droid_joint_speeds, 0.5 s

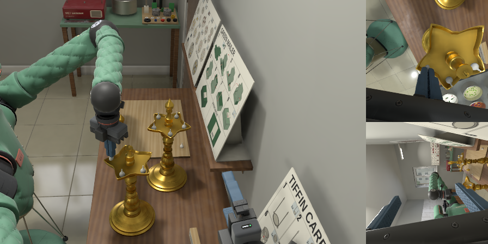R joints 127 79 -97 63 0 97 -160, 624 -750 534, 15 99 7, 17 4 -99, 110. L joints 121 -1 -82 100 122 -91 -38, 456 -303 318, 0 0 -100, 63 -78 0, 1. Torso joints 466. Camera 338 -1176 1087, 31 74 -59, 94 -34 5

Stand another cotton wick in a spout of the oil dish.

[0.00, 0.00, 0.00, 0.00, 0.00, 0.00, 0.00, 0.00, -0.03, 0.00, -0.02, 0.03, -0.03, 0.02, 0.02, 1.00, 0.000]
